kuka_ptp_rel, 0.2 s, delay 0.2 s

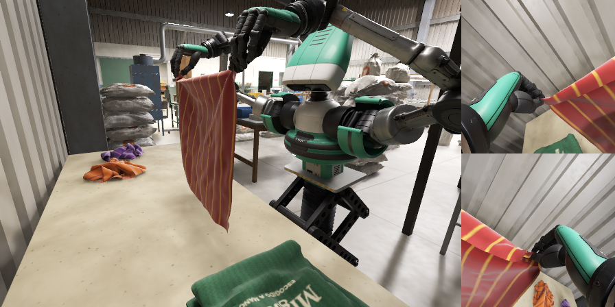R joints 128 56 -75 110 67 -79 51, 538 -184 1302, 50 3 -86, 86 4 51, 0, tips 16 39 125, 21 52 126, 4 48 126, -13 47 121, -28 49 109. L joints 135 60 -82 109 71 -75 49, 537 212 1305, 50 -2 -87, -87 4 -50, 0, tips 14 -44 124, 22 -52 126, 4 -43 124, -13 -47 122, -28 -49 109. Torso joints 226. Base. Camera 771 614 1268, -46 -84 -29, -88 48 1

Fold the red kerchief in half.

R: PTP_REL {A1 -0.64, A2 -1.34, A3 -2.06, A4 -2.92, A5 -1.44, A6 2.99, A7 -0.56}
L: PTP_REL {A1 0.14, A2 -2.52, A3 -1.77, A4 -4.83, A5 -0.34, A6 2.50, A7 -1.66}
